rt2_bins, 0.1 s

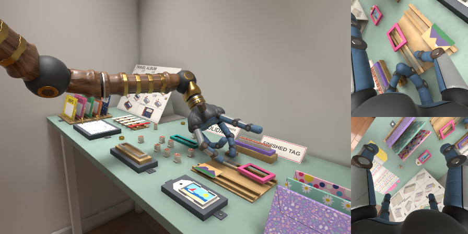R 711 -307 261, 8 19 -98, 100 1 9, 195, tips 0 -110 179, 109 0 179, 0 109 179, -109 0 179. L 791 107 31, -1 -68 -73, -100 2 0, 41, tips 0 30 179, 144 0 159, 0 -30 179, 24 0 130. Camera 239 -250 329, 66 70 -27, 73 -68 2

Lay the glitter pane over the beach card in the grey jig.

0 128 128 128 128 128 128 0 128 128 128 128 128 128 128 128 128 128 128 128 128 128 128 128 128 128 210 128 124 128 128 128 128 128 131 128 128 128 128
